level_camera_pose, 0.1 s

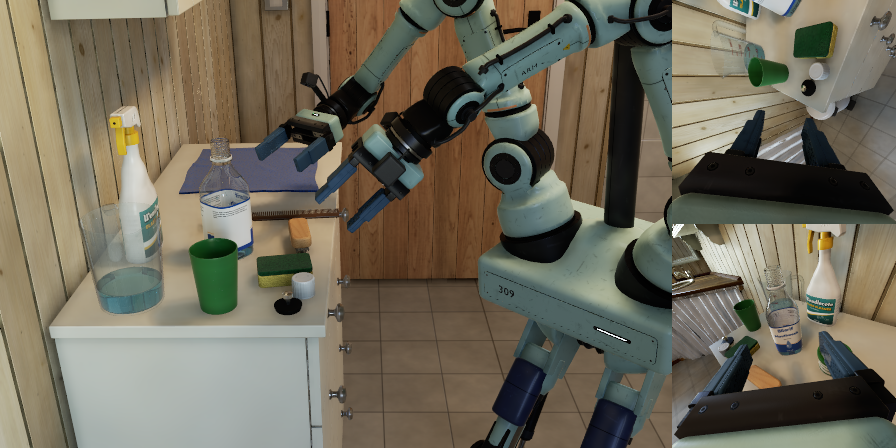R -112 432 1283, -64 32 -69, -73 1 68, 94. L -6 406 968, -71 70 -3, 70 71 -2, 53. Camera 579, -1 41 91, 100 3 0
R472608571436532431427501568094 L498601492429570497570571498053

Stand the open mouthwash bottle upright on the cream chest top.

done
